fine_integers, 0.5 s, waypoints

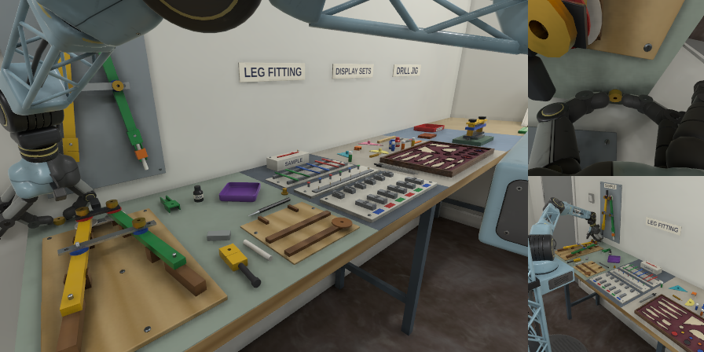R 891 512 12, 34 2 -94, -4 100 0, 18, tips 0 -23 158, 30 125 157, 0 19 160, -30 121 160. Camera 140 532 297, 71 -63 -33, -67 -74 -4
89102,51224,1213,-566,27896,157,1826,0,-2273,15843,3034,12450,15681,0,1882,16033,-3034,12141,15997

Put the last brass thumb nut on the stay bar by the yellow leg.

88604,51247,3715,-628,27901,162,190,0,-1900,15648,3034,11067,16780,0,1323,15805,-3034,11363,16576
